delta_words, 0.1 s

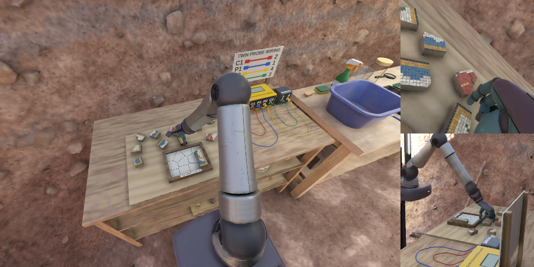R -108 737 611, 0 100 0, -46 0 89, 45, tips 15 6 125, 15 87 126, 6 44 74, -10 40 66, -22 39 60. Base. Camera 783, 0 75 66, 100 0 0

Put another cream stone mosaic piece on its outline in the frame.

R down 8 close 1t500500500i500500500m500500500r500500500l500500500
